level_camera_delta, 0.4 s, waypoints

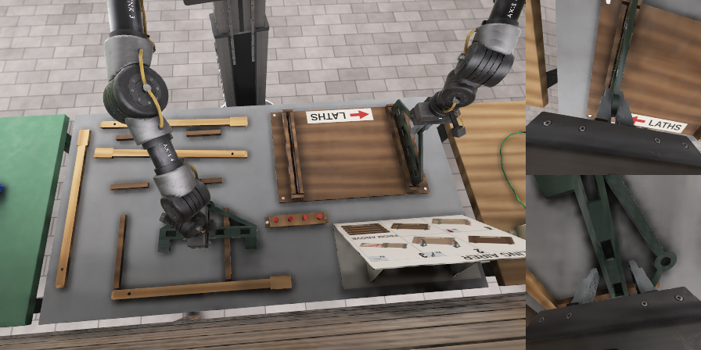R -150 900 158, 9 100 2, -2 -2 100, 54. L 496 793 458, 0 100 -1, -100 0 -7, 8. Base. Camera 920, 2 93 36, 100 -2 0

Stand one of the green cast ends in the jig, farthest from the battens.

R500500500500500500460 L499499500500500501528 B500500500
